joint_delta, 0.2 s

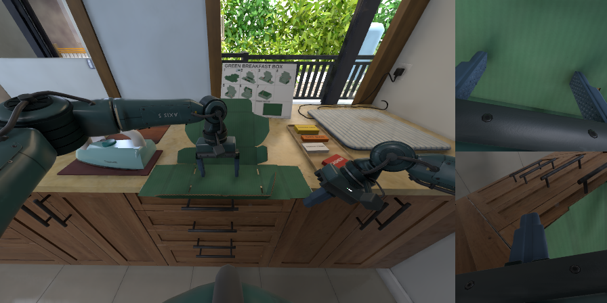R joints 90 78 -95 120 -69 62 -137, 381 -230 897, 6 53 -85, 11 84 53, 0. L joints 101 17 -101 83 -73 83 -119, 479 27 919, -7 -6 -100, 6 100 -7, 100. Torso joints 323. Base. Head 0 36. Camera 116 0 1267, 81 0 -59, 0 -100 0

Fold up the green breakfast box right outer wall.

R478554497527499434519500 L494488490495495503506501 B500500500
